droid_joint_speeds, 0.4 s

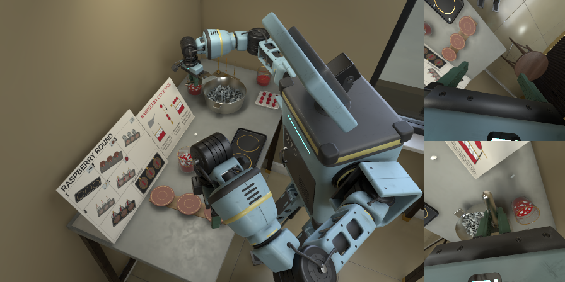R joints 102 89 -93 87 -94 93 -34, 337 -638 1022, -10 -6 -99, 53 -85 0, 15. L joints 115 35 -70 95 104 -115 65, 440 180 1248, 0 0 -100, 1 100 0, 110. Torso joints 500. Base. Camera 542 608 1970, -16 -66 -74, -98 22 1

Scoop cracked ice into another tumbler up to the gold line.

[0.31, 0.45, -0.11, 0.35, 0.20, -0.16, 0.18, 1.00, -0.01, 0.00, -0.01, 0.00, 0.00, 0.01, -0.01, 0.00, 0.002, 0.000, 0.000, 0.000]
